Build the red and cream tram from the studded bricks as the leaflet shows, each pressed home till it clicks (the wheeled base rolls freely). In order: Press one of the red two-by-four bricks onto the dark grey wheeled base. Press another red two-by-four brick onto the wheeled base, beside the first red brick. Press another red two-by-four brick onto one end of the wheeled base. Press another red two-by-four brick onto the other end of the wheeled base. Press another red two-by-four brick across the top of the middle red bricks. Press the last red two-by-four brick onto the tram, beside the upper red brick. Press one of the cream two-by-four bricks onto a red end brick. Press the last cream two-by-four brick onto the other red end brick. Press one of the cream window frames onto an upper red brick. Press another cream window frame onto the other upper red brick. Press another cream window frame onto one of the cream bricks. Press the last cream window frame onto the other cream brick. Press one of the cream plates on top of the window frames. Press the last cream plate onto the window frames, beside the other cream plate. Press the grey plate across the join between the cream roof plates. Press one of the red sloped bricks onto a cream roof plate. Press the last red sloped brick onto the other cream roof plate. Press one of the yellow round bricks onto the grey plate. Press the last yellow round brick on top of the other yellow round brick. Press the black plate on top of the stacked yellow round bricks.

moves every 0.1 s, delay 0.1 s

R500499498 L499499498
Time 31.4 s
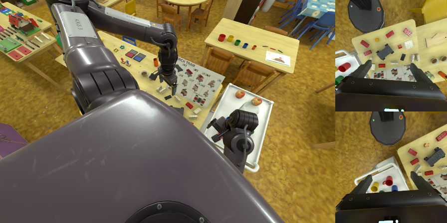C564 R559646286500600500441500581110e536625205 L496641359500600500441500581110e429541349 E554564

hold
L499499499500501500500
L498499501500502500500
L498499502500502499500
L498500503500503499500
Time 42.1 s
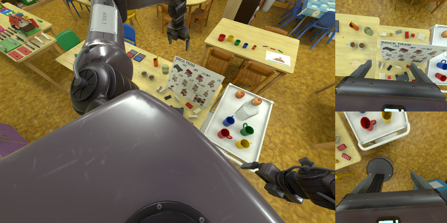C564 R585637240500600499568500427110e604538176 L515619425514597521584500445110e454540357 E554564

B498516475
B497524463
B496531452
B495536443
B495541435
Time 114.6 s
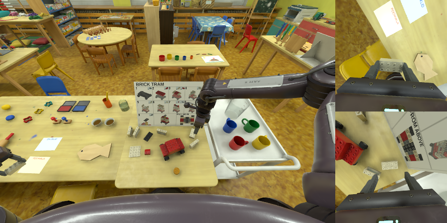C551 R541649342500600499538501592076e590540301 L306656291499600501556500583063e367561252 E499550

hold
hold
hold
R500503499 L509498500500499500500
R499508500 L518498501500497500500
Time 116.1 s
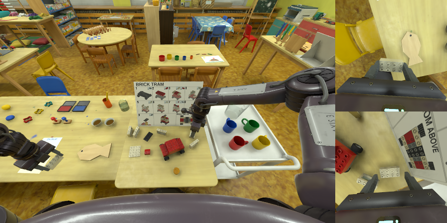C550 R538660343500600500538500593076e586547305 L357653296498600501532500595063e365551229 E499550

L554496506500492499500
L554496505500492499500
L553496506500492500500
L553496506500492500500
L554496506500491500500
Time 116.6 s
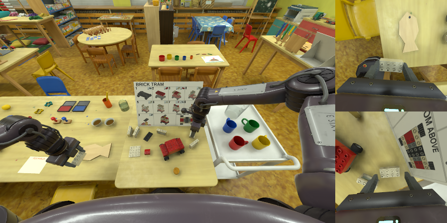C550 R538660343500600500538500593076e585547305 L386651300498600501517500599063e365553234 E499550

L553497505500491500500
L553497505500492500500
L553496505500492500500e506511542
L554496505500492500500e510509547
L554496506500492500500e514508550
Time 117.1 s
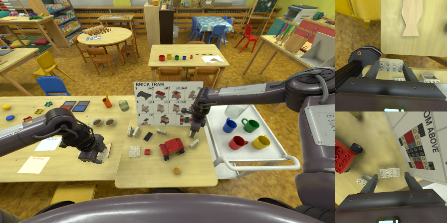C550 R538660343500600500538500593076e585547305 L416649303498600500501500600063e366559252 E499550

L554497505500492499500e520504552
L554496506500491499500e527498555
R501500499 L553496506500491500500e532491556
L553496505500492500500e539484555
L554496505500492500500e545480552
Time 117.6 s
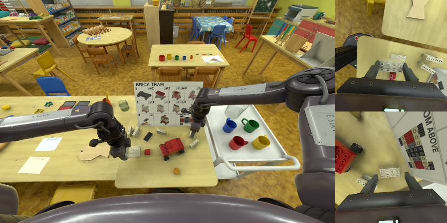C551 R538660343500600500538500593076e585547305 L445648306498600500485500599063e379559281 E499550

Re499500501 L554496505500492500500e551477546
L553496505500491499500e555476539
L552497505500491499500e551488530
L550498506500492500500e548501524
L546500505500493500500e546501519
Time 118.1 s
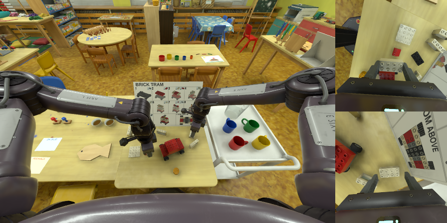C551 R538660343500600500538500593076e585547305 L474647309498600499469500595063e406548304 E499550

L536507503500495499500e538497512
L523515501500497499500e528504507
L511515500
L503511500
L498507499
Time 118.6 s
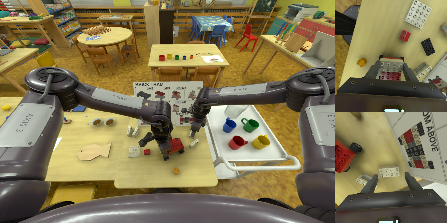C551 R538660343500600500538500593076e585547304 L489652311498600499463501593063e424550310 E499550

L498501499501500500500
hold
hold
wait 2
R499499499 L499500499
L498500499
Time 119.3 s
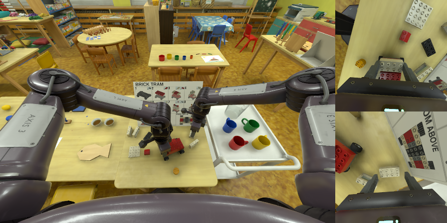C551 R538660343500600500538500593076e585547305 L489653311498600499463500593063e424551310 E499550

hold
R499499499
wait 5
L502499501
L504499502
L505500501500499500500
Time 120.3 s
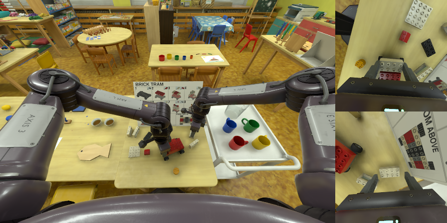C551 R538660343500600500538500593076e585547305 L489653311498600499463500593063e424551310 E499550

L504500501
L502500501
L502501500
L501501499
L500501499
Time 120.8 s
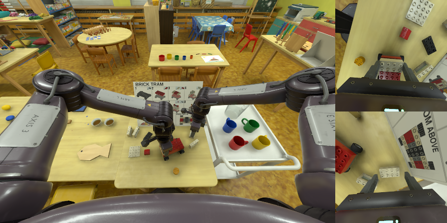C551 R538660343500600500538500593076e585547305 L491654312498600499462500592063e427552311 E499550

L499501499
L499502499
R499503497 L499505499
R498509496 L499509499
R498514497 L498511499
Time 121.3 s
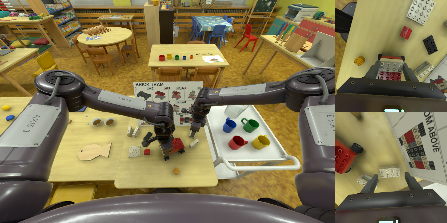C551 R538661343500600500538500593076e585547305 L491654313499600500462500592063e427552311 E499550

R499516498 L497513499
R499513499e500514502
R499508500e502513501
L497507498
L496502498
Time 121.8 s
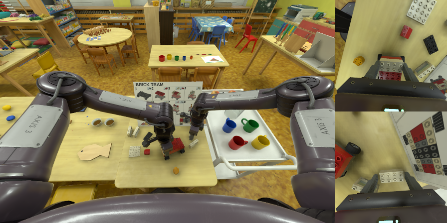C550 R537668343500600500538500593076e584554306 L491655313499600500462500592063e426553312 E499550

R499499500
L498501499
hold
hold
R499499499500500500460 L498501499500500500510
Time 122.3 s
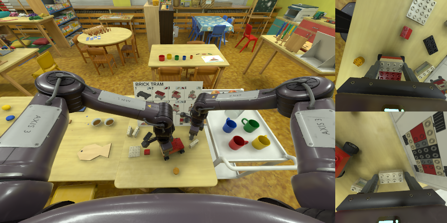C551 R537668342500600500538500593076e584554306 L491655312499600500462500592063e426553311 E499550

R499499499500500500460
R500499499500500500460 L499501499
hold
R500499499500500500460
R499499499500500500490
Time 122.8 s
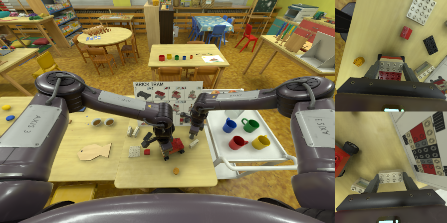C551 R537668342500600500537500593063e584554305 L491655312499600500462500592071e426553311 E499550

R499499499500500500490
R499499499500500500490 L499494499
L499486499
L497476501500498500500e495484498
R500499499 L492469505500496500500
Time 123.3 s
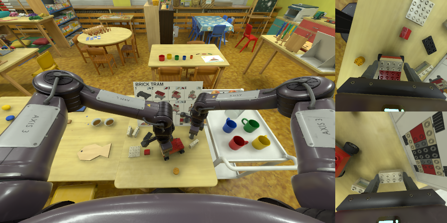C551 R537668342500600500538500593063e584554305 L491653312499600500462500592073e425551311 E499550

R499493499500499500500 L479474513500490500500
R497485497500497500500 L467485521500484500500e473487491
R490478490500491500500 L461493525500481500500e472485489
R482472482500483500500 L459498527500480500500e471491488
R474471475500474499500 L459500527500479500500e472500488
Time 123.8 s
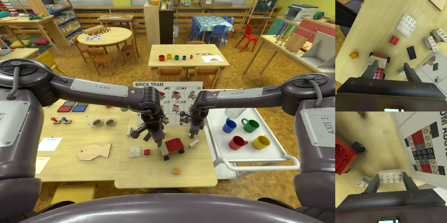C551 R535662340499600500531500595063e585550305 L478642321499600499442500581073e413542306 E499550

R467473470500468500500 L459501527501479500500e474502488
R467478469500468500500 L459505526501479500500
R471484472500471500500 L462510525500479500500
R478496478500477500500 L467517522500481500500
R485506485500484500500 L473521518501483500500
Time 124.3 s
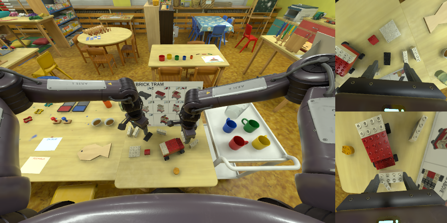C551 R518649325500600500472500596063e578540307 L454645338500600499412500548073e399546300 E499550

R492510492499492500500 L480520514501486500500
R498509497 L486517510501490500500
R501506499 L492512505501494500500
L496508502500497500500
R501499499
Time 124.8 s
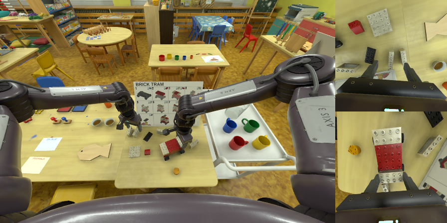C551 R515653322500600499462501592063e575542308 L445655344500600500405500530073e397550299 E499550

hold
L501499499
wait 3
L501499499
R501500499 L502499498
hold
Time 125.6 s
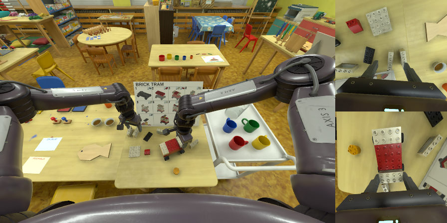C551 R515653322500600500462500592063e575542308 L445656345501600500404501529073e398551299 E499550

hold
R501499499
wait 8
R498500498 L500499499500500500460
R497501497501500500500 L500499499500500500460
R497501498 L500499499501500501460
